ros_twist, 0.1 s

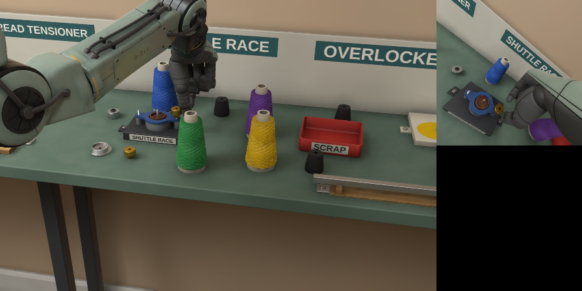R 665 20 62, 0 0 -100, 93 36 0, 14, tips 16 33 149, 20 78 150, 8 53 90, -14 48 80. Camera -156 -558 546, 74 45 -50, 53 -85 1

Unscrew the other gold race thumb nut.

twist: {linear: {x: -0.064, y: 0.001, z: -0.008}, angular: {x: 0.00, y: 0.00, z: 0.00}}
gripper: {position: 0.013}
thumb: {thumb_x: 0.028, thumb_y: -0.003, thumb_z: 0.004}
index: {index_x: 0.000, index_y: 0.000, index_z: 0.000}
middle: {middle_x: 0.000, middle_y: 0.000, middle_z: 0.000}
ring: {ring_x: 0.000, ring_y: 0.000, ring_z: 0.000}
